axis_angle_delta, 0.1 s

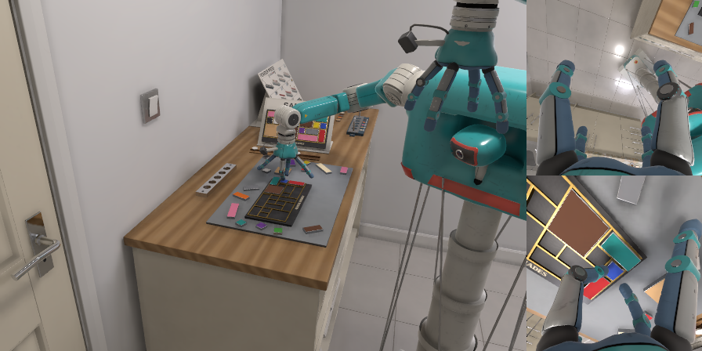R 136 -614 49, 0 0 -100, -88 -48 0, 26, tips 0 -20 123, 96 0 109, 0 20 123, -96 0 109. L 480 58 501, 0 0 -100, 0 -100 0, 126, tips 0 73 123, 73 0 123, 0 -73 123, -73 0 123. Base. Camera 1136 318 695, -62 -65 -43, -73 69 2

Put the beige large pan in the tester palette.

right position: -1.2 -1.2 0.9; rotation: 0.26 0.81 0.52 0.1; gripper: 5.9; thumb: 0.0 -1.7 0.0; index: 0.1 0.0 -0.1; middle: 0.0 1.8 0.0; ring: 0.0 0.0 0.0
left position: 0.0 0.0 0.0
base: 0.0 0.0 0.0
